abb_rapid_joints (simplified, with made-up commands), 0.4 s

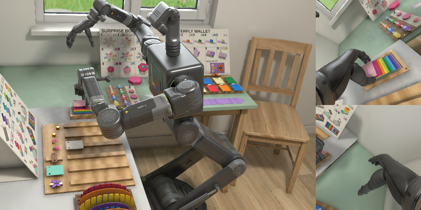R joints 100 99 -59 122 -88 84 -155, 368 -429 255, 0 0 -100, 100 0 0, 96, tips 15 -12 123, 21 106 124, 4 106 125, -13 107 122, -28 104 102. L joints 79 1 -75 92 75 -66 -9, 385 -191 60, 1 -1 -100, 7 100 -1, 52, tips 15 -12 124, 24 -79 126, 6 -79 125, -10 -43 56, -22 -41 51. Torso joints 192. Base. Camera 711 1493 1060, -33 -80 -50, -94 33 10
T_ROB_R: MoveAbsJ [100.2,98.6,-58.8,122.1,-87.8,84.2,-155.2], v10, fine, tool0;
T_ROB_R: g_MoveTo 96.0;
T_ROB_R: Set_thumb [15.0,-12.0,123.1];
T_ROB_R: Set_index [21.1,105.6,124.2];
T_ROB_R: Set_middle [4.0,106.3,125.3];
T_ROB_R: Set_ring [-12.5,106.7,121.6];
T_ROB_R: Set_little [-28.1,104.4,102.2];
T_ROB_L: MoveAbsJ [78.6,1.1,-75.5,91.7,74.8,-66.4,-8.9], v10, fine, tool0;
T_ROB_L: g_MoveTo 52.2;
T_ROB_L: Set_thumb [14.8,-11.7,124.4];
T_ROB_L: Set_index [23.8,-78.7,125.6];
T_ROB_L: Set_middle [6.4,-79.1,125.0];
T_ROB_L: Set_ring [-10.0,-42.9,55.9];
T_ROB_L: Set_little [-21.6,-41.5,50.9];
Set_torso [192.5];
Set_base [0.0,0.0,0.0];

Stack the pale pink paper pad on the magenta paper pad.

T_ROB_L: MoveAbsJ [77.5,1.4,-76.2,91.6,74.0,-65.6,-9.4], v30, fine, tool0;
T_ROB_L: g_MoveTo 52.9;
T_ROB_L: Set_thumb [14.9,-10.4,124.4];
T_ROB_L: Set_index [23.8,-79.9,125.7];
T_ROB_L: Set_middle [6.5,-80.3,125.2];
T_ROB_L: Set_ring [-10.2,-43.2,55.7];
T_ROB_L: Set_little [-21.0,-41.0,51.2];
Set_base [-0.1,0.1,0.0];
